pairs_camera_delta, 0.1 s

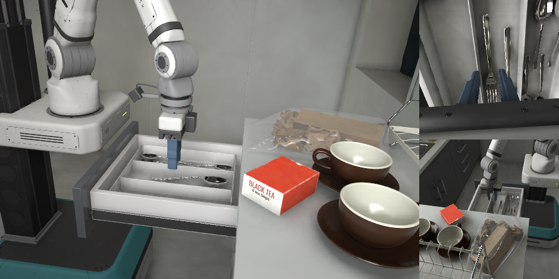R -80 45 780, -6 91 41, 10 -40 91, 28. Camera 1121, 6 -91 -41

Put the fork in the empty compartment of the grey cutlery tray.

position x=-1 y=+5 z=+3 grip=-8
